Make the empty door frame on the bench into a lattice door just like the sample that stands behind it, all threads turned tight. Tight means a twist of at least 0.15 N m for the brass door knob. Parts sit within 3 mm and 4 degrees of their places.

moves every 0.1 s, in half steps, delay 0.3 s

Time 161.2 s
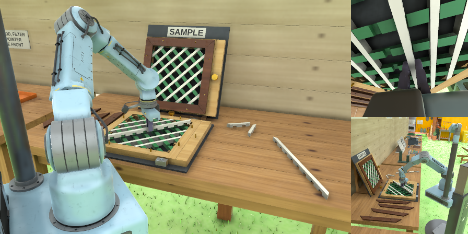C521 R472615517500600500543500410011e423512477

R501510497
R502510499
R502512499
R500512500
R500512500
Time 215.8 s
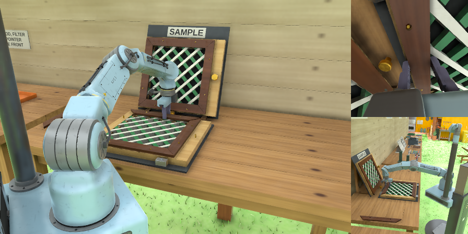C521 R490617561500600500467500406039e452543492

hold
hold
R500500500
R501498502
R502498506
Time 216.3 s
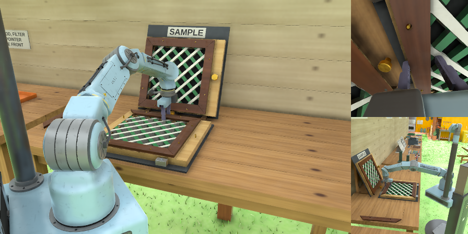C521 R490617561500600500467500406049e452543492

R502492506
R502482504
R492472497501506502500
R475472487503516507500
R471480484503516507500
R483490492502508504500e494474492
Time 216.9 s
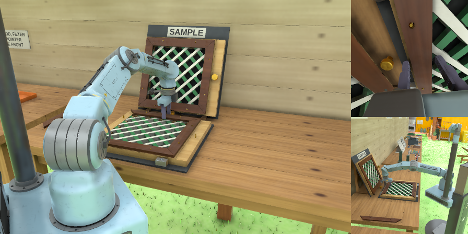C521 R490614562500600500466500406049e452542492

Re517482493
Re525486494
Re525486492
Re527488493
Re527488493
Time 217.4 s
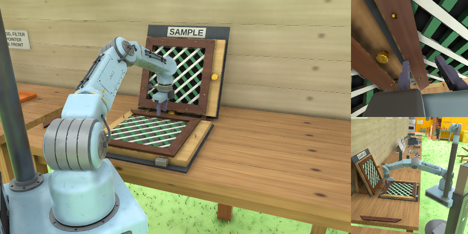C521 R486611560496600502458500409049e452534490

Re525490494
Re525492492
R492500497501506502497e523484488
R462498482506524508500e504454479
R429498465511542515500
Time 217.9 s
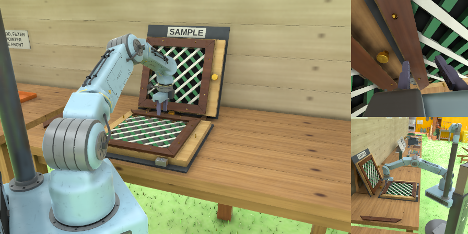C521 R486611560496600502458500409049e459531488

R415498458512550519500
R419498458514550518500
R419498458516550517500
R417498459517552514500
R421498462518550512500
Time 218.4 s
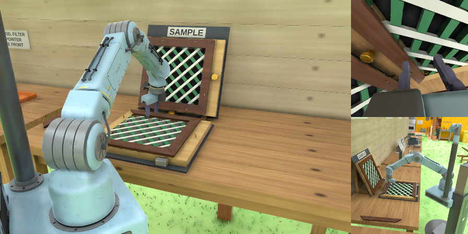C521 R473611554489599510436501423046e456519482

R420498460520550511500
R421496462522550510500
R418498465521552508500
R407496476521550504500
R398496489520548500500
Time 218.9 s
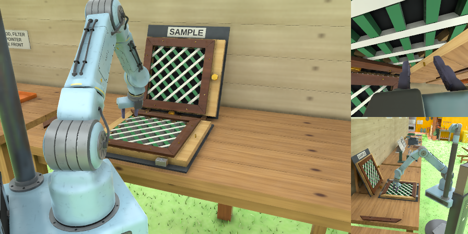C521 R451611543487593533408500462046e447503472

R393498509517540499500e430508504
R394500528513530499500e407520507
R407500542509520501500e403528507
R414498548506512499500e436532514
R419498554506508498500e470538526
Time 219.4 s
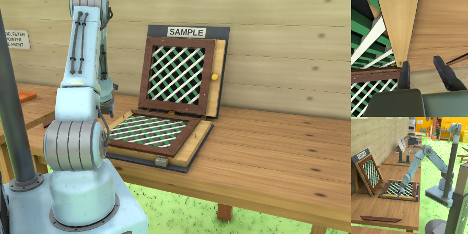C521 R426610539503585553400500506046e436499468

R414500563504508498500
R400498571504508500500
R398498572504508500500
R402498570504508500500
R409500563504508500500
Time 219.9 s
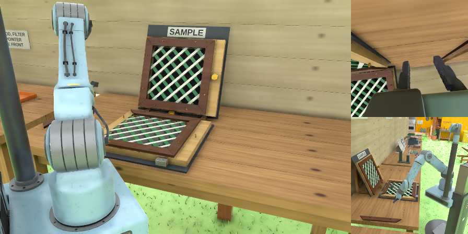C521 R399610554512582557402500520046e418512475

R422500557504506498500
R431502551504506498500
R441510545
R449512539504504500500
R458518533
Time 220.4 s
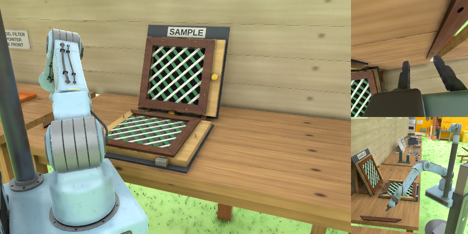C521 R375610571516580558404500527046e407534483

R474528520502502499500
R489532509
R497522503
R498510501
hold
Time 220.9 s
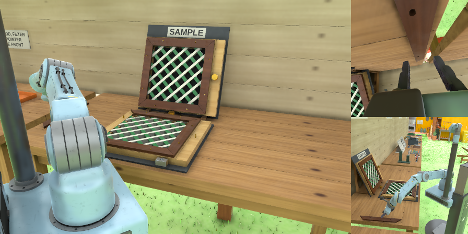C521 R364614579518579558405500530046e399552484

hold
hold
R501514502
R500530504
R499532503
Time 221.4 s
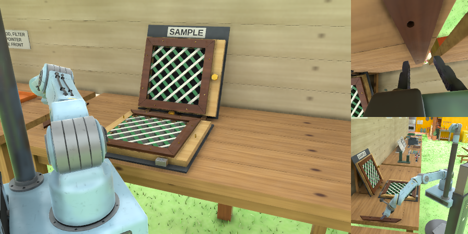C521 R363617579518579559405500530046e398556484

R500520500
R498510501
R496510502
hold
R498502501
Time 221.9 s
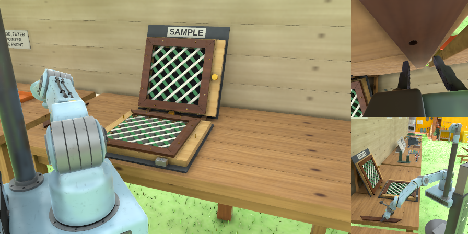C521 R363623580519579559405500530046e398560485

R498500501501498502460
R500500500501498502460
R502498499500500500460
R500500500500502500490
R498500501500500500490
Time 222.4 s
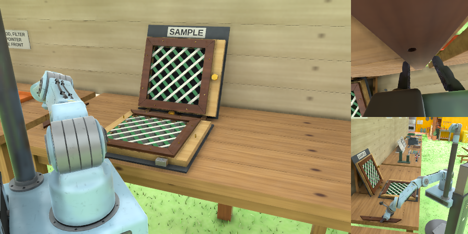C521 R363624580517579559404499529040e397561485

R500500500500500500490
hold
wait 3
R503464497
R505434491500498500500
R516434480500494500500
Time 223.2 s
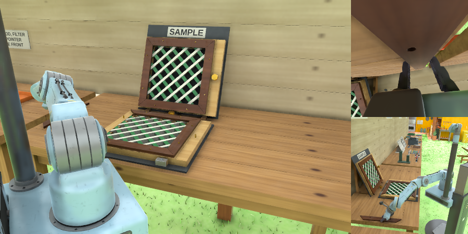C521 R363624580518579559404500529039e397562485

R524466470500492500500
R531476465500492500500
R532476463500492500500
R536482457500492500500
R544492444500488500500
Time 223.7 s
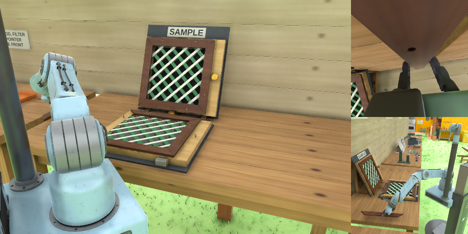C521 R367613575515579560403500525039e404539483

R553498436500486500500
R558500432500486500500
R559500429499484498500
R559500429499484498500e495436452
R552500439498486501500e501450461
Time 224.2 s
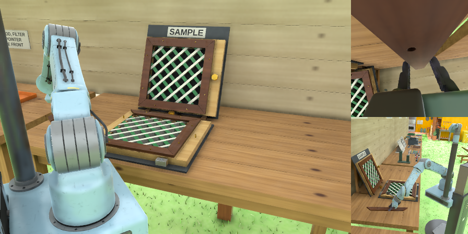C521 R377609563509578562401499516039e410521478

R545502446498486501500e536462483
R543502453500486500500e571472503
R542500456500482500500e584476508
R539500459500472500500
R541500463500464500500
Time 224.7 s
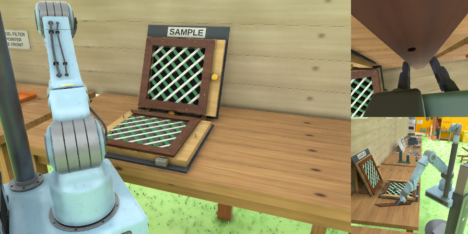C521 R392609545501579562400500502039e414505468

R541500468501456502500
R536498476501448502500
R531500487500444500500
R525500494500444500500
R522500500502446499500
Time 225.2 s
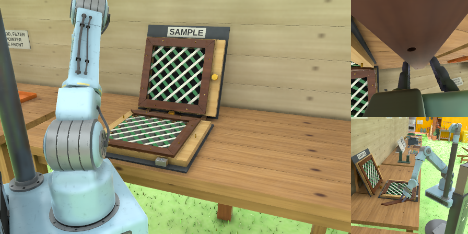C521 R403610534484579559403500474039e440501470

R521498504503444501500
R518500507501444502500
R517500510500444500500
R515500509500444500500
R513500510500444500500
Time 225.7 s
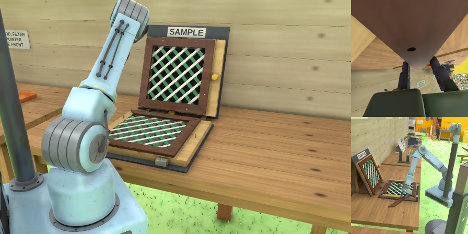C521 R410610531454579541433500426039e473509472

R515500511500446500500
R517500510500446500500e533554516
R517502508500446500500e524556520
R517502508500444500500
R516500506500444500500
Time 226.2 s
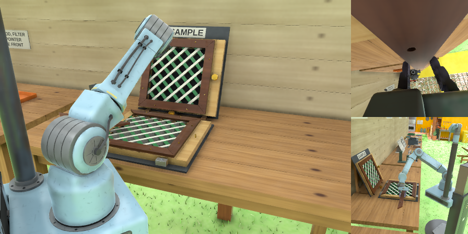C521 R414610533441579515475500403039e483519474

R518500506500444500500
R518502507500446500500
R518502507499446498500
R517502508499444498500
R518502507500444500500
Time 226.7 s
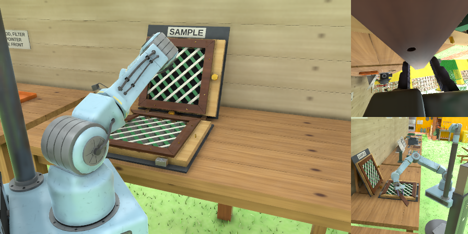C521 R420609535441579481532501405039e484534481

R518500507500446500500
R520500507499444498500
R519502509499444498500
R517502508500450500500
R514502507500458500500
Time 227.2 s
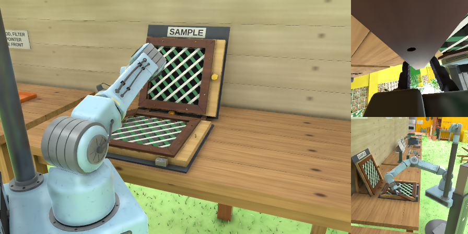C521 R426609537458579454575501433039e471542489

R509504505501470497500
R503506503501484497500
R503504501500494500500
hold
R500502500
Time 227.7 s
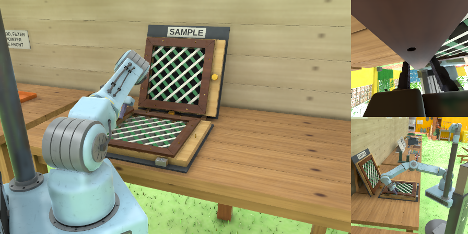C521 R430610538478579443593500464039e461546492

hold
hold
hold
R500504500499498498500
R501510502497496499500
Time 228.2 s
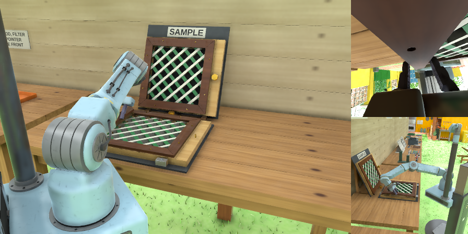C521 R430611539479579442594500466039e460547493

R501512502497498499500
R500512500
R497512499e507514501
R498514501e505516502
R500514500
R500514500
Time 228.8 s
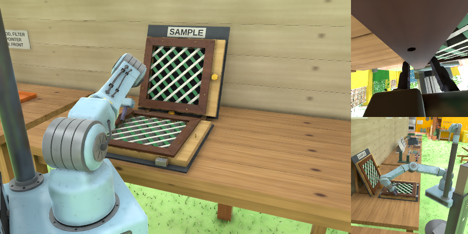C521 R430613539481578441595499468039e459550493

hold
hold
R500504500500500500510
hold
hold
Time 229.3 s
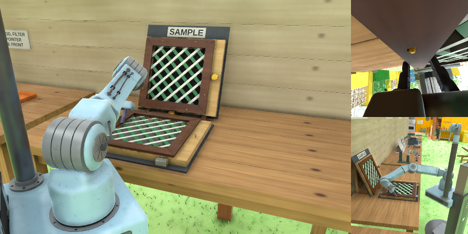C521 R430616539480578441595499468039e459552494

hold
hold
R496498502
R494494502
R494484502
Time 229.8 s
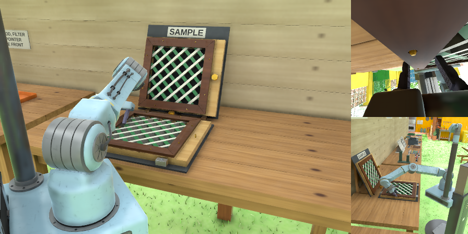C521 R430617539480578441595499468049e459552494

R501474502502500499500
R517470510507500497500
R539474525516500496491
R569486545529500492500
R593498560538500488500
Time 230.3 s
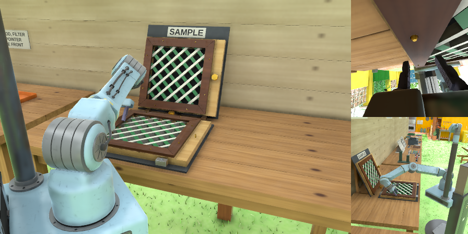C521 R430612540481580443595499468049e459549493

R603502567542500486500
R601504568543502484500
R603502567545502483500e552492484
R603500569546500485500
R603500569544500486500
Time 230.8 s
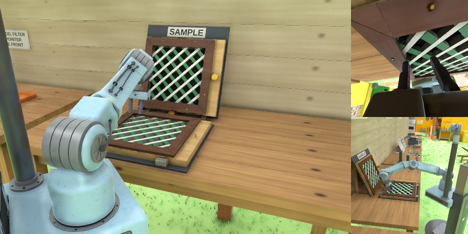C521 R454611555491596472594500467040e468544490

R601500568544502486500
R594500562540502487500
R584500555537502489500
R555508537525500492500
R528516519513500495500
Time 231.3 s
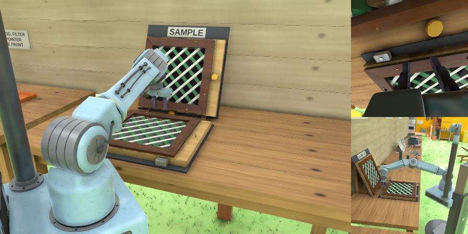C521 R481611573504599511594500467040e479545487

R510514509
R503506503
hold
R498502501
hold
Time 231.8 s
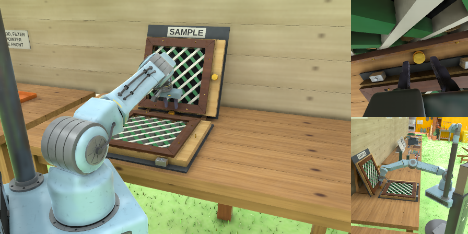C521 R489613578508597522594500467040e482548486

hold
hold
R498518496
R497534493501500502500
R499536494
R501528497
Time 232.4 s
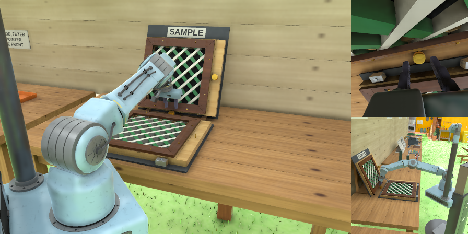C521 R489613578508597523594500466040e482548487

R504520498
R508512499500500500460
hold
R502502499
hold
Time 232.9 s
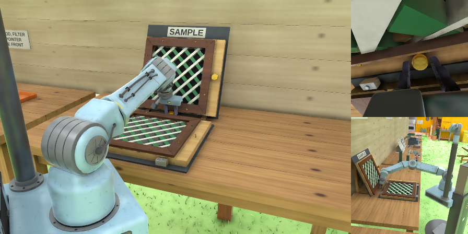C521 R489621577508597523594501467040e484551486

hold
hold
R500496500
R501468497
R504438490500498500500e514458483
R513430464502490499500e543432462
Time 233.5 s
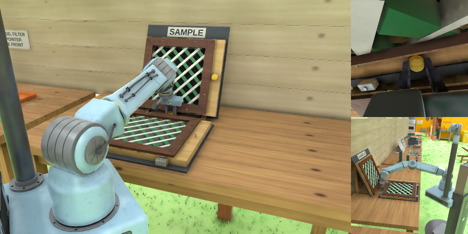C521 R490621577508597523594500467028e484551486

R523444436500480500500e564418440
R531462411500474500500e578420423
R536482396500470500500e583432415
R539496388500468500500e581444409
R541500387500466500500e574454408
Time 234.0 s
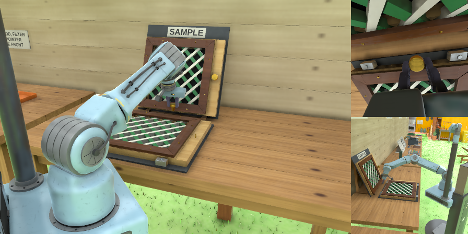C521 R494607564505597524598500479028e497534474

R540500385498466501500e567462406
R540500385498466501500e561468404
R540500390500466500500e555474405
R539500388500466500500e549478401
R537502393500468500500e544486403
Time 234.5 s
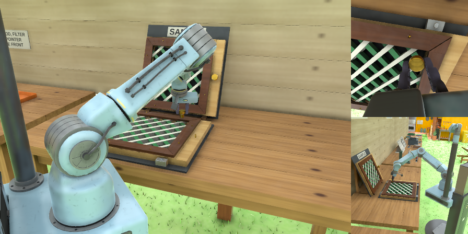C521 R504607537499597524600500506028e512523454

R536502400500472500500e538490410
R529502420500476500500e528494427
R521502443500482500500e517498449
R513502469e510500472
R505500487
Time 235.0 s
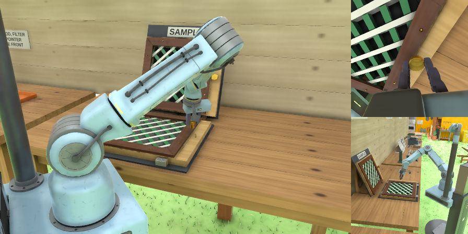C521 R514607507491597524593500536028e526517425

hold
hold
hold
R499508498498500501500
R499516498496500500500
R501514497
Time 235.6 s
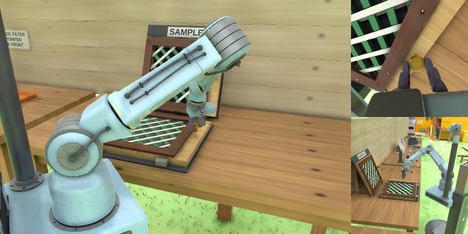C521 R515607502490597523592500539028e528517421

R502510499
R500508500
R498508501
R500508500
R500510500
